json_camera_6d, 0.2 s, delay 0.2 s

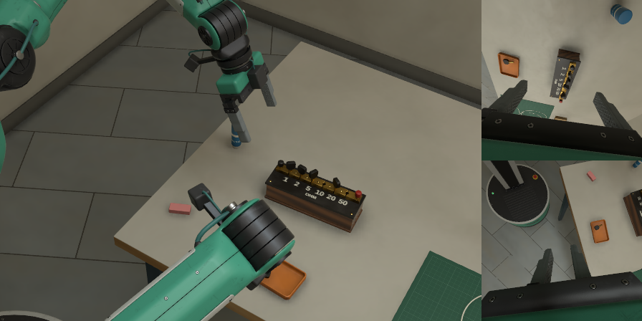R -27 165 1029, -22 35 91, 62 -67 41, 30. L 34 -84 1390, 32 78 54, 45 -63 64, 110. Camera 1942, 2 -70 -72
{"right": {"position": [-0.027, 0.165, 1.029], "rotation": [-0.755, -0.652, 0.068, 0.617, -0.671, 0.412], "gripper": 0.030}, "left": {"position": [0.034, -0.084, 1.390], "rotation": [-0.835, -0.033, 0.549, 0.445, -0.626, 0.640], "gripper": 0.110}}

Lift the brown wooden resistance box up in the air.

{"right": {"position": [-0.018, 0.161, 1.057], "rotation": [-0.620, -0.782, -0.067, 0.738, -0.610, 0.288], "gripper": 0.030}, "left": {"position": [0.085, -0.024, 1.429], "rotation": [-0.744, 0.097, 0.661, 0.471, -0.626, 0.622], "gripper": 0.110}}
